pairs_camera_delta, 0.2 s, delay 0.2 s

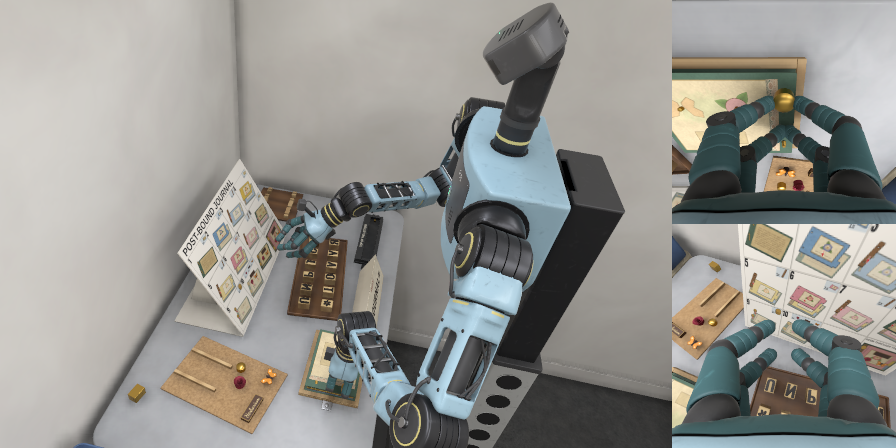R -130 56 1276, -81 52 28, -17 -65 74, 16, tips 19 -16 131, 19 16 131, -19 16 131, -19 -16 131. L 6 379 1166, -17 74 65, -20 62 -76, 15, tips 19 16 130, 19 -16 131, -19 -3 130, -19 6 130. Base. Camera 1083, 9 -76 -64

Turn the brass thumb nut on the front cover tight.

R: position x=+0 y=+0 z=+0 thumb thumb_x=+0 thumb_y=+0 thumb_z=+0 index index_x=+0 index_y=+0 index_z=+0 middle middle_x=+0 middle_y=+0 middle_z=+1 | L: position x=+2 y=-4 z=+4 rotation rx=-1.9 ry=+16.3 rz=+13.7 grip=-15 thumb thumb_x=-1 thumb_y=-29 thumb_z=-18 index index_x=+0 index_y=+44 index_z=-35 middle middle_x=+0 middle_y=+40 middle_z=-39 ring ring_x=+0 ring_y=-40 ring_z=-37 | base forward=+0 left=+0 turn_left=+0.0
